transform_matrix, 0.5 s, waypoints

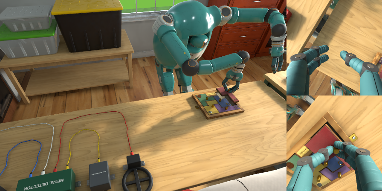R 445 64 795, 0 1 -100, 76 65 1, 2, tips 0 -9 145, 12 7 146, -12 11 147. L 518 326 917, 38 7 -92, 29 -96 4, 24, tips 0 21 145, 12 -20 146, -12 -20 146. Base. Camera 1004 -807 1537, -67 32 -67, 42 91 1
right matrix: -0.654 0.757 0.003 0.445 0.757 0.654 0.006 0.064 0.003 0.006 -1.000 0.795; gripper: 0.002; thumb: 0.000 -0.009 0.145; index: 0.012 0.007 0.146; middle: -0.012 0.011 0.147
left matrix: 0.880 0.285 0.380 0.518 0.279 -0.957 0.073 0.326 0.385 0.042 -0.922 0.917; gripper: 0.024; thumb: 0.000 0.021 0.145; index: 0.012 -0.020 0.146; middle: -0.012 -0.020 0.146
base: 0.000 0.000 0.000

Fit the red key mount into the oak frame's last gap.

right matrix: -0.650 0.760 0.003 0.445 0.760 0.650 0.007 0.065 0.003 0.007 -1.000 0.783; gripper: 0.000; thumb: 0.000 -0.002 0.142; index: 0.012 0.002 0.144; middle: -0.012 0.004 0.144
left matrix: 0.880 0.285 0.379 0.518 0.279 -0.958 0.073 0.326 0.384 0.041 -0.922 0.917; thumb: 0.000 0.021 0.146; index: 0.012 -0.020 0.147
